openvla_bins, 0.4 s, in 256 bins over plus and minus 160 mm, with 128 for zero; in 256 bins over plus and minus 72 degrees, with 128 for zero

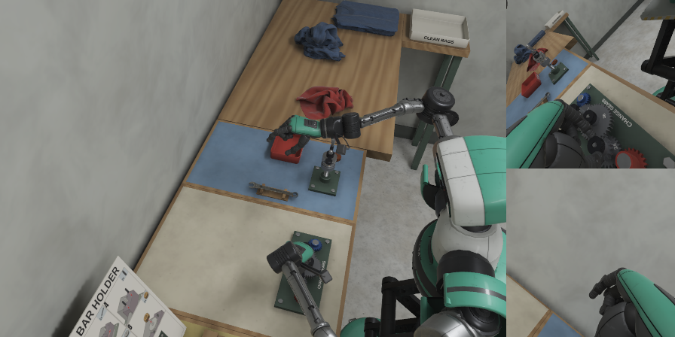R 80 -71 1387, -64 50 58, -76 -52 -39, 39, tips 15 9 124, 16 84 126, 6 43 74, -10 40 66, -22 40 60. L 128 287 1250, -4 71 70, -49 60 -64, 8, tips 15 -32 124, 17 -66 125, 6 -44 71, -10 -41 63, -21 -39 57. Base. Camera 1142, 4 -72 -70

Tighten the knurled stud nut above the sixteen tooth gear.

128 128 128 128 128 128 105 128 128 128 128 128 128 128 128 128 128 128 128 128 128 128 128 128 129 125 174 174 0 128 128 128 128 128 128 128 128 126 128 128 126 127 128 127 128 128 128
